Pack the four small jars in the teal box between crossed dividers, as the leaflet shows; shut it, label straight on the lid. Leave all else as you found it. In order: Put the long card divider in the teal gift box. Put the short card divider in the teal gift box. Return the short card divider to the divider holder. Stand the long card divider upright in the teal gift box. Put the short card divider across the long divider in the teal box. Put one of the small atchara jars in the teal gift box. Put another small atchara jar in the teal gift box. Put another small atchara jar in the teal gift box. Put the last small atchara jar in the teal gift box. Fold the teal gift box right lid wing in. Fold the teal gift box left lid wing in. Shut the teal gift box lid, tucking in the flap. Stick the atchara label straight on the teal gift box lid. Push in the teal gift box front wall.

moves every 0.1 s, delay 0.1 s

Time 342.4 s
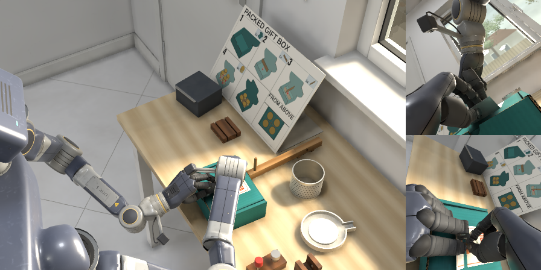C547 R512806484500600501509499600000t512543623i519550625m506545563r490543556l478542551e504759380 L503802479582540540464591482004t515463625i524445625m506444626r490457556l478459551e394798507

L497497499t500507499i500493500r500502504
Rt504511497i500489496 L493496497t500513499i500489500m500489500r500501503l501502505
Rt504511497i500489496 L490496495t500510499r500502506l500501504
L488495494t499506498r500501505
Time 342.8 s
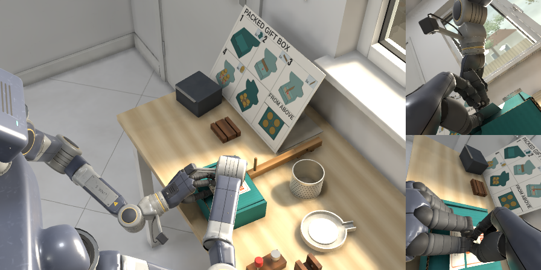C547 R512806484500600501509499600000t512543623i519549625m506545563r490543556l478542551e504759380 L502802479582541540464591482024t516475625i524437625m506436626r490458559l478460554e393798507

L484495491499501502500r500500504l500500502
R501506499499500499500t503510497i501490496 L479494489498501504500t499501498r500500502l501500502
Rt503509497 L476493487498501506500t499498499r500500502
Rt502510497m500500501l500499501 L473492486497501507500t499495499l501500502
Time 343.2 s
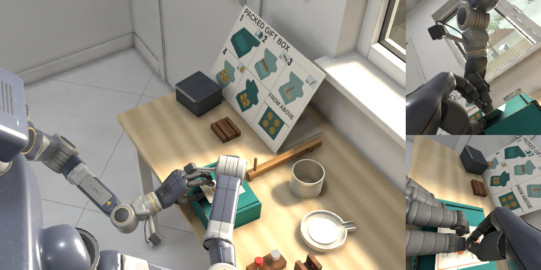C547 R512805484500600501508499600000t513542624i517550625m506545563r490543556l478542551e505759380 L497800477581543540462590481037t516482624i524431625m506430626r490459564l478461557e390798508

Rt502512496i501488495 L477493487497501506500t499494499r500500502
R502507498m500501500l501500500 L486495492t499493499
Lt499492499
Lt500496500
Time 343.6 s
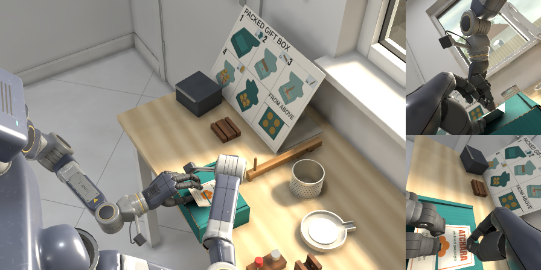C547 R512805484500600500508500600000t513542624i517551625m506545564r490543556l478541552e505759380 L489798473579549537456587479034t515479623i524431625m506430626r490459566l479461559e387798509

Lt500499501
hold
hold
L502501500
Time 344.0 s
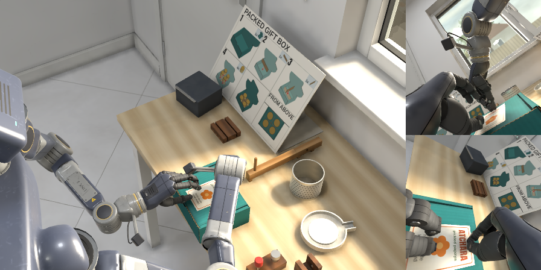C547 R512805484500600501508499600000t512542624i517551625m506546563r490543556l479542551e504759380 L489798472578550537455587479030t515476624i524431625m506430626r490459566l479461559e386798509

hold
hold
hold
R490502493499499500500 L488509499498500504500t500496500i500505500m500506500
R479497489 L476518498496499508500
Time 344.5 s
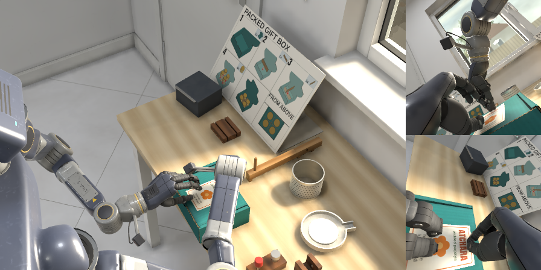C547 R512805484500600501508499600000t512543624i517551625m506546563r490543556l479542551e504759379 L489799472578550537454586479030t515476624i524431625m506430626r490459566l479461559e386798509

R478492491500498500500 L471520498496499509500t500496500i500505500
R488489496m500500499 L471519498496499509500t501500500i500501500m500501499
R506493505 L475520501496499508500t499497500i499502500m500503499r500500499l500500499
R521500512e501495514 L483519501496499507500t500493498i499504499m500505498r500500497l500500497
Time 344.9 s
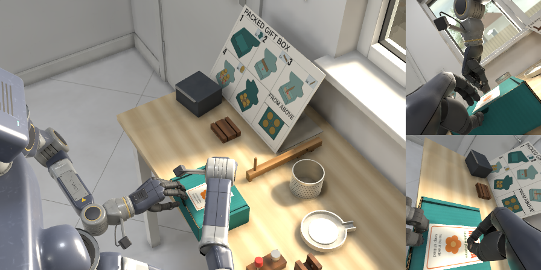C547 R505803480500600500506500600000t511543624i517551625m506546563r490543556l479542551e505759377 L478807472571561535445579473020t515471624i524436625m506436625r490459566l479461559e383796512

R519509510 L495516503498499505500t499498500i500501500m501500500r500501500l500500501
R509513504 L505512504t500499500i500501500m501500500l500500501
R496509497 L505506502t500503501i501498500m500497501r500500502
R488504492t505509497i502491497r500501499l500500499 Lt500502501i500499500
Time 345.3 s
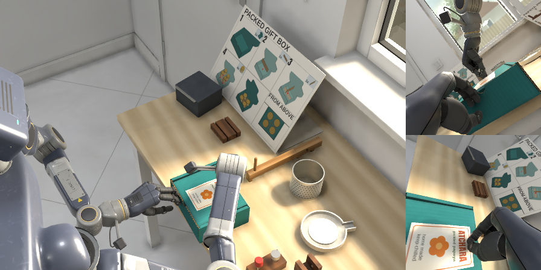C547 R512805485500600500506500600000t511542624i517550625m506546562r490543556l479542551e504759381 L475814473566567533440574470015t515468624i523438625m506438624r490460565l479461559e381795514

R485505491t505511496i502488495r500500499 Lm500498501
R484505492
R483505491i502488495 Lm500498501
R482505491e500501492
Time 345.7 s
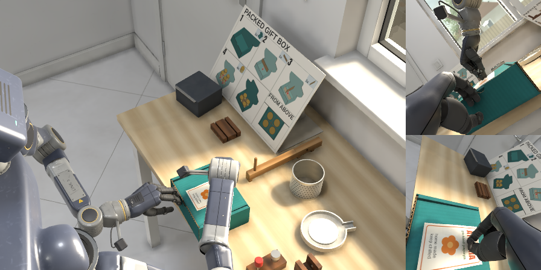C547 R507805482501600501506499600000t511543624i517550625m506546562r490543555l478542550e504761378 L475814473567567533440575470018t515470625i523437625m506438625r490460566l479461559e381795513

R483504491 Lm500498502
R483504491
R483504491
R483504491 Lm500498501
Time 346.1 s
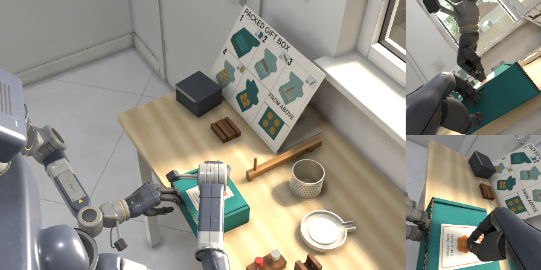C547 R499806478501600501506499600000t511543624i517550625m506546562r490543555l478542550e504761374 L475814473567567533440575470018t515470625i523437625m506437626r490460566l479461559e381795513

R483504491
R483504491
R483505490
R483505491e499501495 Lm501497500
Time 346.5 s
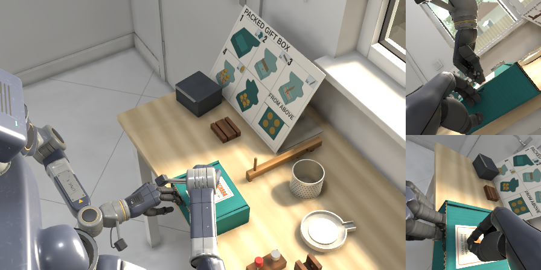C547 R494806475501600501506499600000t511543624i517550625m506546562r490543555l478542550e503763372 L475814473567567533440575470018t515470625i523437625m506437626r490460566l479461559e381795513

R489504494
R495504497
hold
hold
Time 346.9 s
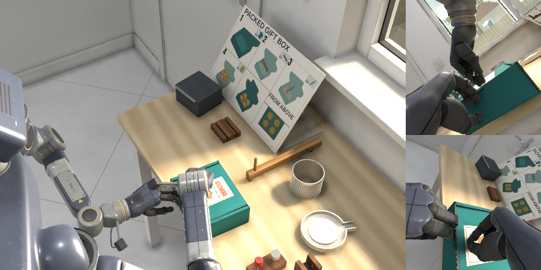C547 R490806473500600501506499600000t511543624i517550625m506546562r490543555l478542550e503763370 L475814473567567533440575470018t515470625i523437625m507437625r490460566l479461559e381795513

R498485497 L489484503t500508500i500491500m500488501
R501468495t505510497i502489496l500500501 L478467508t500517499i500483500m500476500
R509462489t504500499i500499499m500499503r500499502 L474460518t500520500i500480501
R516466481t504481502i498519502m500499506r500499504l501498505 L476461528i500486500m500489500
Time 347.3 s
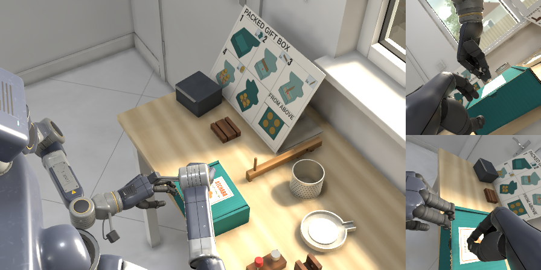C547 R491797472500600500506500600000t511543624i517551625m506545562r490543555l478542551e504760370 L469806476566567533440574470042t515480624i523426625m507421626r490460566l479461559e380792517

R522471475t504470501i498531501m500498509r500498508l501498507e501483478 L478462532
R525475473t503470500i499526500m500499506r500499505l501498507 L480466530
R526476473t501481499i500519498m500500503 L487479518
R524477475m500500504r500500502
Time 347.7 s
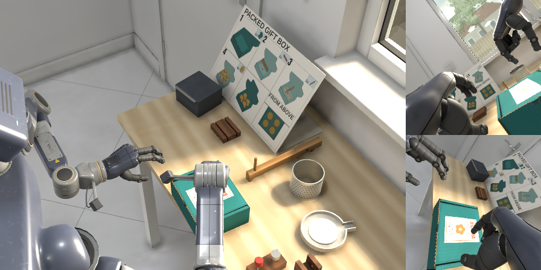C547 R501785461500600500506500600031t515514625i515578626m506543571r490541562l479539558e505753361 L460790489566567533440574470061t515491625i523416625m507415626r490460566l479461559e371776530

R514486484i500505500l500500501 L500499500
R504495495r500500502
Rr500500502
hold
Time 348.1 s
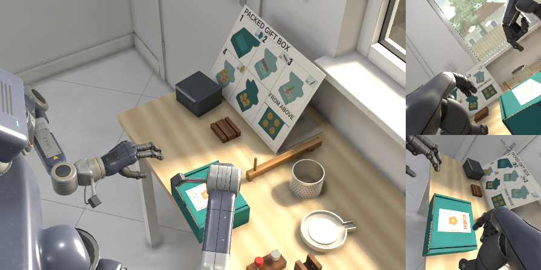C547 R506780456500600500506500600039t515509624i515584626m506543574r490541564l478539559e504751356 L460790489566567533440574470061t515491625i523416625m507415626r490460566l479461559e369773532

hold
R499500499r500499501
L498499499
hold
hold
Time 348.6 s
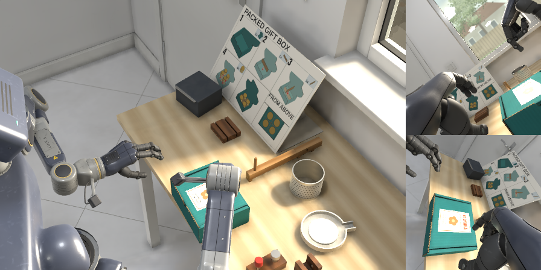C547 R506780456500600500506500600039t515509624i515584626m506543574r490540566l478539559e504751356 L460790489566567533440574470061t515491625i523416625m507415626r490460566l479461559e369773532

hold
L503511489501500498500t500491500i500509500m500509500e517510495
L508522479502499495500t500487500i500512500m500512500e544516493
L510526475503499494500t500488500i500512500m500512500e551519488
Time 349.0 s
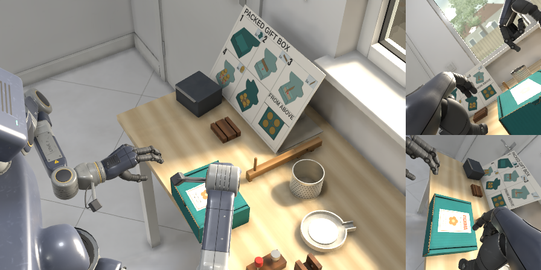C547 R506780456500600500506500600039t515509624i515584626m506543574r490540566l478539559e504751356 L462794485568564534443577471048t515485625i523422625m507422626r490460566l479461559e378777530

L510525475504499494500t500489500i500512500m500513500e535525481
L509525475503499494500t500490500i500511500m500508500e520529475
L509525475503499494500t500494500i500505500m500506500e512528472
L509524476503499494500t500495500i500504500m500504500
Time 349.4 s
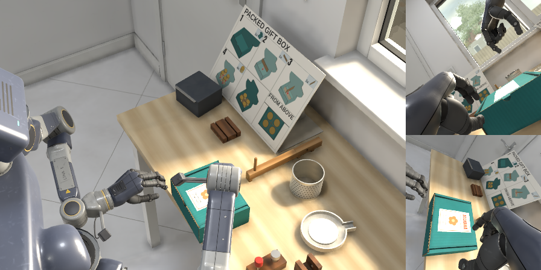C547 R506780456500600500506500600039t515509624i515584626m506543574r490540566l478539559e504751356 L467805474573556539451583474023t515473625i524435625m507434626r490460566l479461559e389788520

L510523479502499495500t500497499m500503499
L513520484502500496500t500493498i500504499m499505498r500500497l500500498
L515517489t500499500i500501500m500501500r499500500l501500500
L515514493
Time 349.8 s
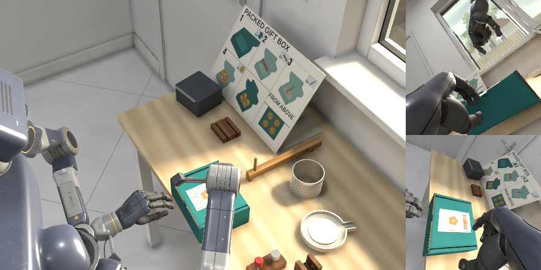C547 R506780456500600500506500600039t515509624i515584626m506543574r490540566l478539559e504751356 L473814467576550541456587476014t515467624i524438625m506438625r490460565l479461558e391796510

L515511496r500500501l500500501
L513506500t500501500
L511501503
L510499505
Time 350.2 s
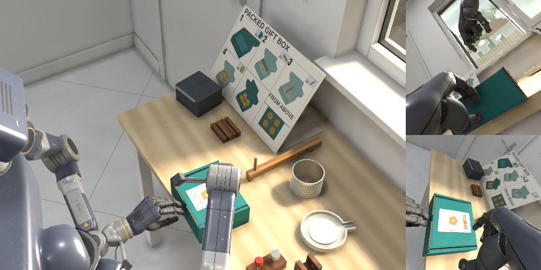C547 R506780456500600500506500600039t515509624i515584626m506543574r490540566l478539559e504751356 L478817467576550541456586476018t515470625i524437625m507437626r490460566l478461559e392798507

L510499505
L511500506i500498500
L511500506m500499500
L511500505
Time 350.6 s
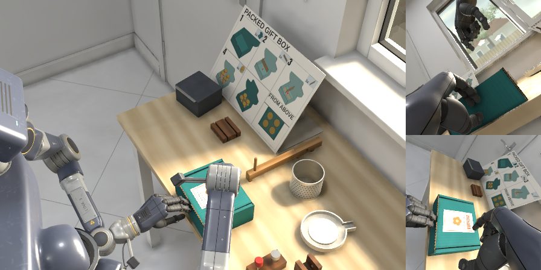C547 R506780456500600500506500600039t515509624i515584626m506543574r490540566l478539559e504751356 L483817469576550541456586476017t515470624i523438625m507438625r490460566l478461559e392798507

L511500504i501497501m500498500
L511500505
L511500505i501497501
L511499505m499499500
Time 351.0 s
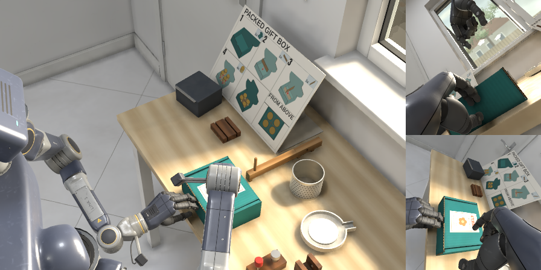C547 R506780456500600500506500600039t515509624i515584626m506543574r490540566l478539559e504751356 L488817471576550541455586476018t515470624i524437625m507437625r490460566l478461559e393798507

L510499504
L506499503
Li500497501
hold
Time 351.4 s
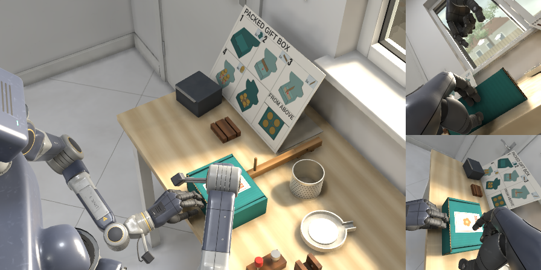C547 R506780456500600500506500600039t515509624i515584626m506543574r490540566l478539559e504751356 L492817472576550541456586476018t515470624i524437625m506436625r490460566l478461559e394798507

Lm501499501
L497498500m501500501
L487493497
L477485495t500504500i501494500m500496500
L474475507t500513500i500488499m500488499
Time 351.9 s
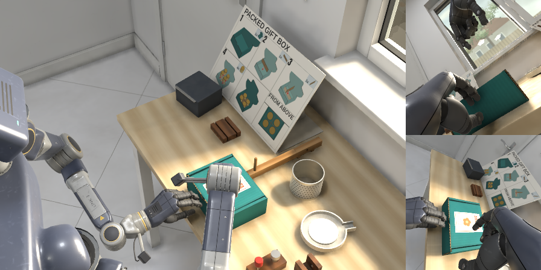C547 R506780456500600500506500600039t515509624i515584626m506543574r490540566l478539559e504751356 L487814471576550541456586476021t515470624i524434626m506436626r490460566l478461559e393797508

L476467523t500520500i500482499m500480499
L477464531t500517500
L478463533m500490500
L478463533
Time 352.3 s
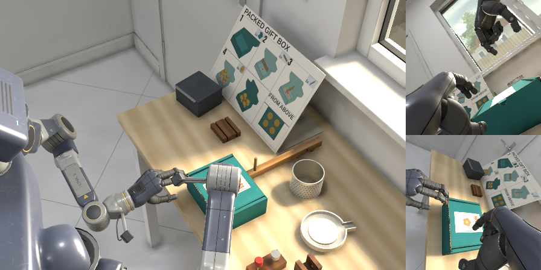C547 R506780456500600500506500600039t515509624i515584626m506543574r490540566l478539559e504751356 L477799483576550541455586476058t515489624i524417625m507416625r490460566l478461559e386786523

L480466529
L487479517
hold
L500499501
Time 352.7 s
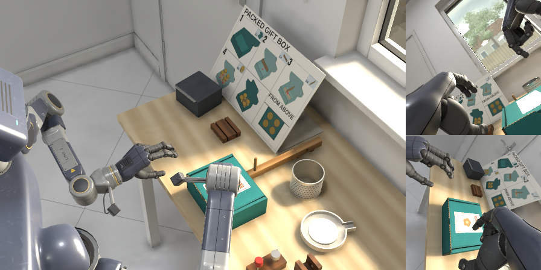C547 R506780456500600500506500600039t515509624i515584626m506543574r490540566l478539559e504751356 L471790491576551540455586476060t515491624i524416625m507416625r490460566l478461559e380777531

hold
hold
hold
hold
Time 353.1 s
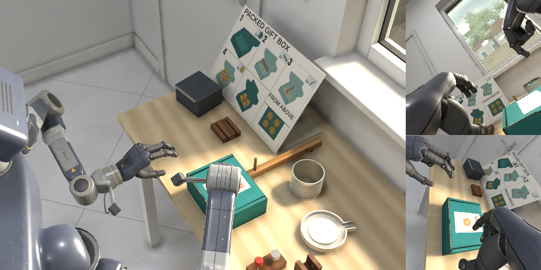C547 R506780456500600500506500600039t515509624i515584626m506543574r490540566l478539559e504751356 L471790491576550541456586476060t515491624i524416625m507416625r490460566l478461559e380777531

hold
hold
hold
hold
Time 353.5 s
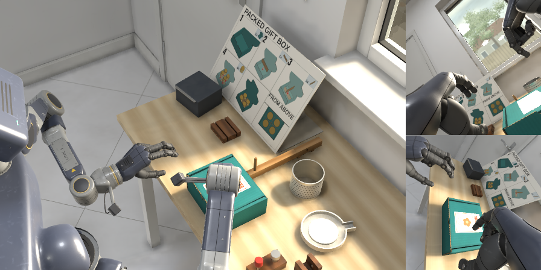C547 R506780456500600500506500600039t515509624i515584626m506543574r490540566l478539559e504751356 L471790491576550541456586476060t515491624i524416625m507416625r490460566l478461559e380777531

hold
hold
hold
hold
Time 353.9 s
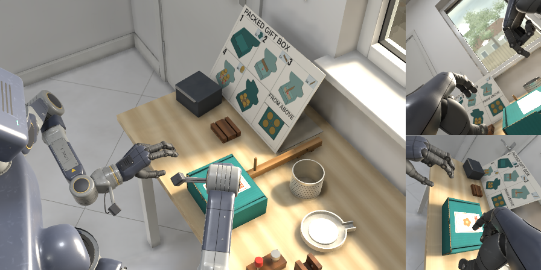C547 R506780456500600500506500600039t515509624i515584626m506543574r490540566l478539559e504751356 L471790491576550541456586476060t515491624i524416625m507416625r490460566l478461559e380777531

done
